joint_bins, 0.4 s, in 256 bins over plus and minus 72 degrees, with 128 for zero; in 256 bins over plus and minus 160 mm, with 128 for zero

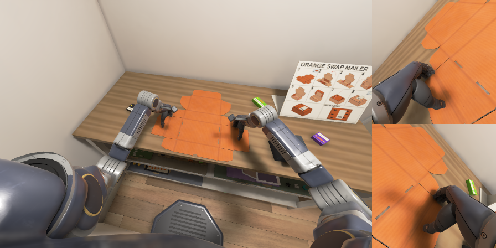R joints 43 52 -78 85 37 -71 29, 553 -175 21, -14 -2 -99, 98 14 -14, 80, tips 15 0 124, 21 94 125, 4 95 125, -13 95 122, -28 95 107. L joints 37 35 -47 85 23 -80 6, 552 220 21, -13 2 -99, -98 13 13, 80, tips 15 1 125, 21 -94 125, 4 -94 125, -12 -95 121, -28 -96 107. Torso joints 561. Base. Head 12 53. Camera 105 14 614, 59 12 -80, 20 -98 0

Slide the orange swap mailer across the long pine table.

133 120 119 147 118 120 141 207 128 128 128 128 128 128 128 127 128 128 128 128 128 128 128 146 113 126 146 125 121 116 208 128 128 128 128 128 128 128 129 128 128 128 128 128 128 128 129 128 128 128 128 128
